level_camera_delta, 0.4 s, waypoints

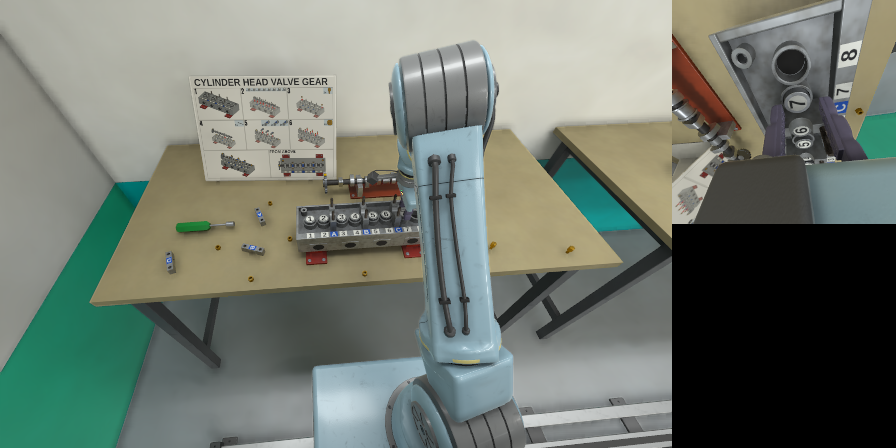R 182 565 544, 0 100 0, 10 0 -100, 35. Base. Camera 672, 0 76 64, 100 0 0

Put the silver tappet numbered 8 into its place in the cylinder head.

R529490471500447500501 B500500500
